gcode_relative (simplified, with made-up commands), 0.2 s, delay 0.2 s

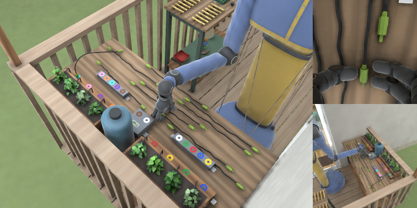R 716 -260 833, 0 -3 -100, 100 1 0, 24, tips 0 -24 159, 15 23 160, -15 22 160. Base. Camera 1377 342 2195, -41 -41 -81, -70 71 0

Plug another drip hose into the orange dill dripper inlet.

G91 G1 X-0.3 Y0.2 Z-4.8 A0.0 B0.0 C0.0 S24.2
